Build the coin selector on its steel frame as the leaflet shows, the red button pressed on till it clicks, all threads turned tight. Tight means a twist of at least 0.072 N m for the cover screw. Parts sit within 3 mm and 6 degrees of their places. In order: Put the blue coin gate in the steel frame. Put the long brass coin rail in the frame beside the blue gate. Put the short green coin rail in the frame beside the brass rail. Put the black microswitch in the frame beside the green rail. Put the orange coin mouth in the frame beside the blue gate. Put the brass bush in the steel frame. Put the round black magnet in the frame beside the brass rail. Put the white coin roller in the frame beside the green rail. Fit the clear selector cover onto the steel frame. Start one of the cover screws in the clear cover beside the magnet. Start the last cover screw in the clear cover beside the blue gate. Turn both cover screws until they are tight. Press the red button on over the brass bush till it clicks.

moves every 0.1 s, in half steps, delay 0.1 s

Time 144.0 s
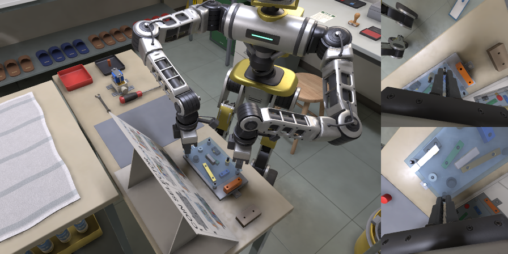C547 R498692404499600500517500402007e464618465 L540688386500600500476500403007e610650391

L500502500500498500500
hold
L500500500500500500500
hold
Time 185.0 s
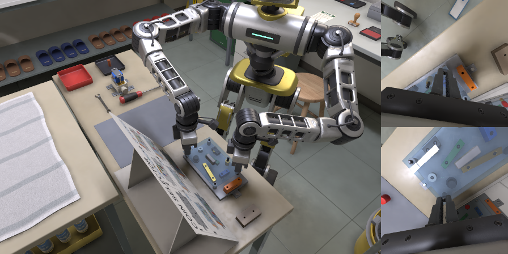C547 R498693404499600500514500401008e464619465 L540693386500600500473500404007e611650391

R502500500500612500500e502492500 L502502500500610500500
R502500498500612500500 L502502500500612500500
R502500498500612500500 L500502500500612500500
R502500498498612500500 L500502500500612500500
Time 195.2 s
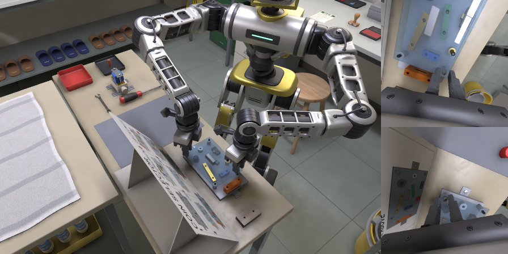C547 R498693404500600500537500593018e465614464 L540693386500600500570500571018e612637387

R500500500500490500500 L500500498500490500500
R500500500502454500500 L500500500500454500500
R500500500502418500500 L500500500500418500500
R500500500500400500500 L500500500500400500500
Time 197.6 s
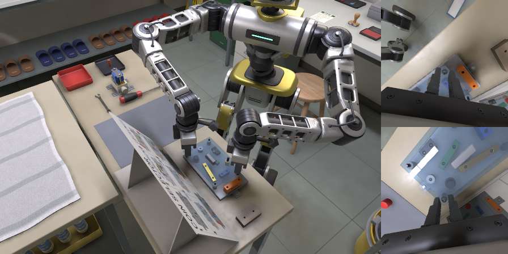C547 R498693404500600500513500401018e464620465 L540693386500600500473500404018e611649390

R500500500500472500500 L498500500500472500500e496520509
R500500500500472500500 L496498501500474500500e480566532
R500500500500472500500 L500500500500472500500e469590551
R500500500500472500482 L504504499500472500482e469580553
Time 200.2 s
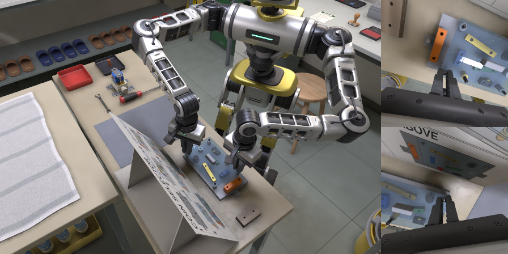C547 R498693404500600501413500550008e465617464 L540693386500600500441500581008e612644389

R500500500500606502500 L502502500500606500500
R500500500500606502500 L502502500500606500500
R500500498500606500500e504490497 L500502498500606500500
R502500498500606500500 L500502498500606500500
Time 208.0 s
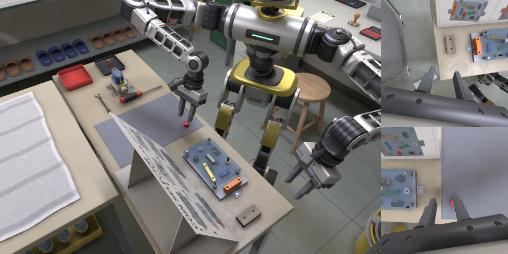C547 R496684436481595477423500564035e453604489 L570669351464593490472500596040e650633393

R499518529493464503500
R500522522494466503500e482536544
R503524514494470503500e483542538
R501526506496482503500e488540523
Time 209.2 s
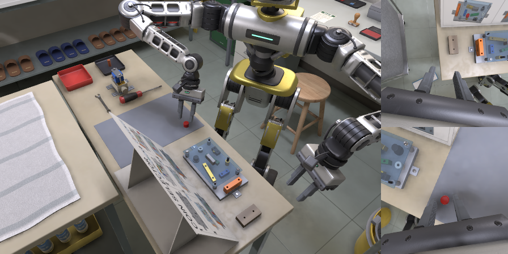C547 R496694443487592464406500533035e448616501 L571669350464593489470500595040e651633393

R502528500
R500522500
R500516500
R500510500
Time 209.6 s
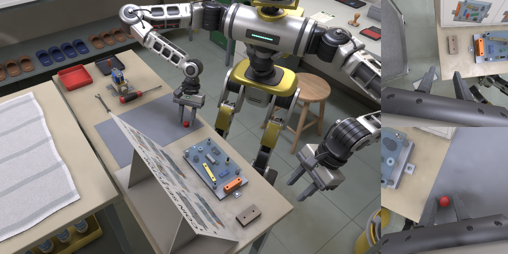C547 R496699443487592464406500534035e448620499 L571669350464593489470500596040e651633393

hold
R500502500
R500500500500500500465
hold
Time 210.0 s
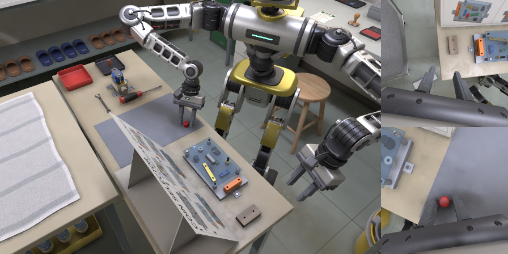C547 R497700443487592464406500534033e448621498 L571669350464593489470500596040e651633393

hold
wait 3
R500484500
R502464498
R510444488500496500500e502460498
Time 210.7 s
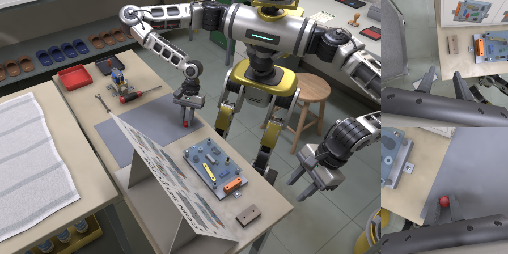C547 R496697443487592464406500534021e448619499 L571669350464593489470500596040e651633393

R519434474500494500500
R537438450500492500500
R552452429500490500500
R562466417500488500500e542470402
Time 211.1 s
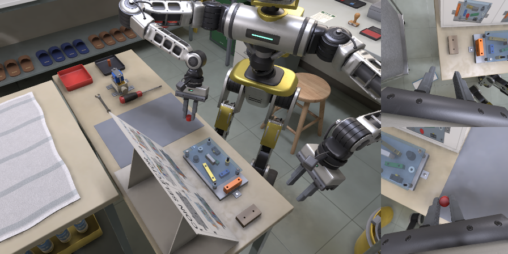C547 R501686437488592463405500531021e450612494 L571669350464593489470500595040e651633393

R565476412500488500500e551474403
R567484412500488500500
R567492412500488500500
R565500412500488498500
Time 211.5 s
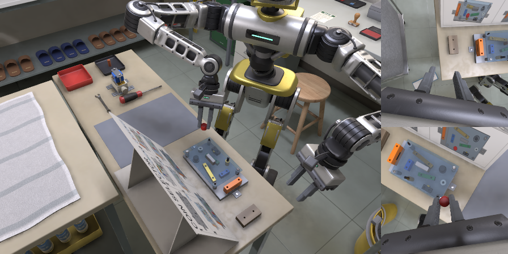C547 R515680419491593463402500522021e460607473 L571669350464593489470500595040e651633393

R562504411498488498500e558508432
R560514417498490500500
R552524431498492500500 L500500500
R531530458500494500500
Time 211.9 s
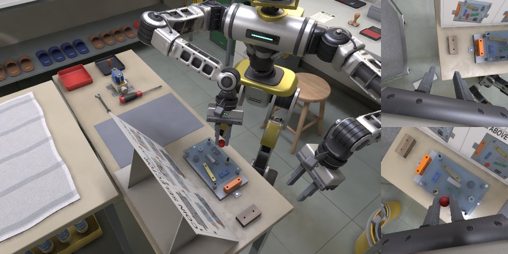C547 R528681400495593463401500514021e473609457 L571669350464593489470500595040e651633393

R509528484
R500518498
hold
hold
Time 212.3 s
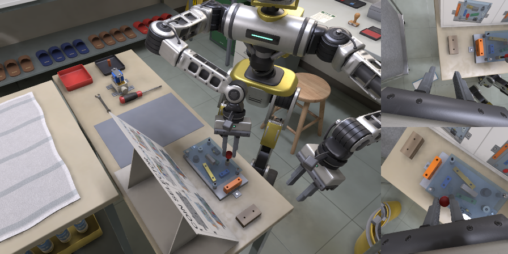C547 R533686394496593463401500511021e478613453 L571669350464593489470500596040e651633393

hold
R498502500498500498500
R498506500
R500508502
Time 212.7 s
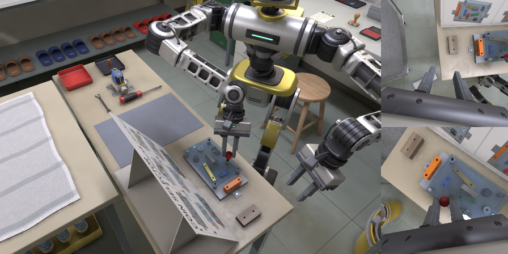C547 R532687395496592462401501511021e477613453 L571669350464593489470500596040e651633393

R500510500
R500510500
R500510500
R500510500
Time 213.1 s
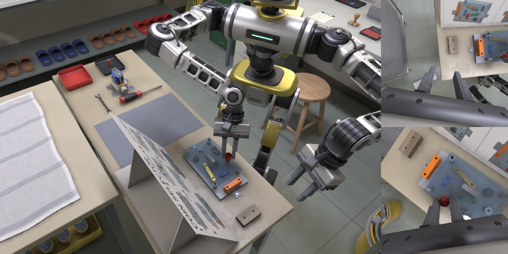C547 R532689395496592462401501511021e477614453 L571669350464593489470500596040e651633393

R500508500
hold
R500502500
hold
hold
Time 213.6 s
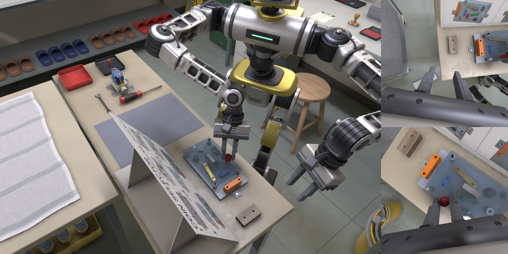C547 R533690395496592462401501511021e477615452 L571669350464593489470500596040e651633393

R500504500
R500506500
R500510500
R500514498
R500516498
R500520498
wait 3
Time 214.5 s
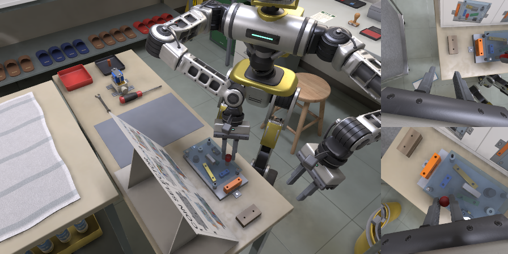C547 R533690395496592461401500511021e478616452 L571669350464593489470500596040e651633393

R500512498
R500506500
R500502500
R500500500
R500498500
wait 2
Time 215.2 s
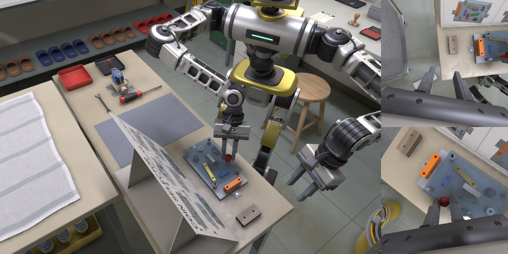C547 R533690395496592462401501511021e477616452 L571669350464593489470500595040e651633393

R500498500500498500510
hold
R500498500500500500500
hold
hold
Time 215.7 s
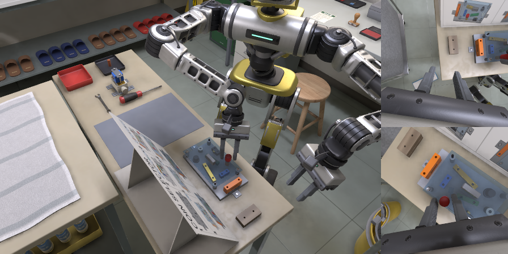C547 R533690395496592462401501511031e477615453 L571669350464593489470500596040e651633393

hold
R500484500
R500464502500498500539e497470507
R497438507498492500500e489458516
R495422515496484501500
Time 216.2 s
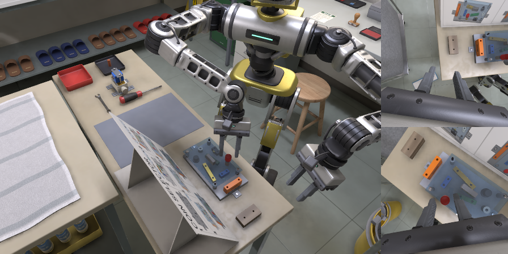C547 R532683395497592461400500508069e476610454 L571669350464593489470500596040e651633393

R485420539496478499500
R476432566494474499500
R468454586494472501500
R465478596494472501500
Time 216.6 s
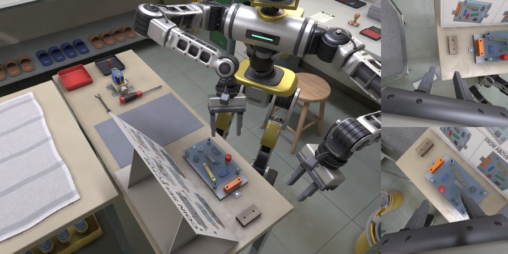C547 R529669405504590457400500492070e468604463 L571669350464593489470500596040e651633393

R465494594496474499500e438504593
R469504585496476499500e446508592
R477508563498482498500e466510570
R487508539498490498500
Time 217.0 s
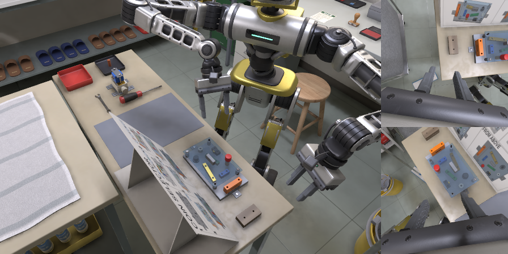C547 R521668426513588455404500473070e454604486 L570669350464593489470500596040e651633393

R493504518500496500500
hold
hold
hold
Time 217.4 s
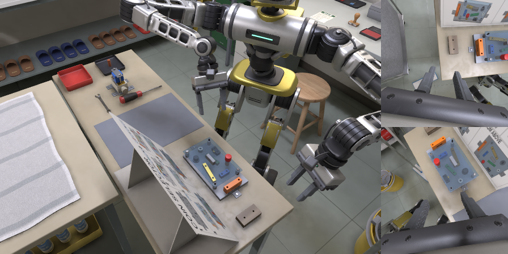C547 R520668428514588455404500471070e452605489 L571669350464593489470500595040e651633393

hold
hold
hold
hold
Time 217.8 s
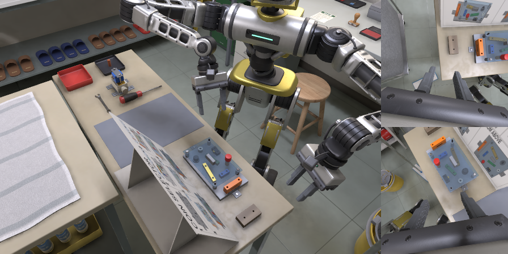C547 R520668428514588455404500471070e452605489 L571669350464593489470500595040e651633393

hold
hold
hold
hold
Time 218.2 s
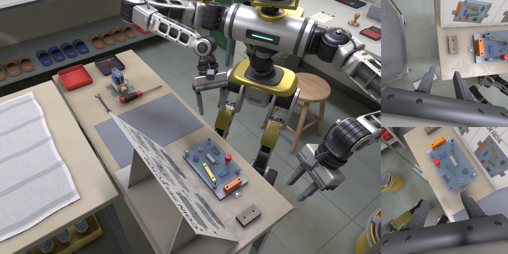C547 R520668428514588455404500471070e452605489 L571669350464593489470500596040e651633393

done
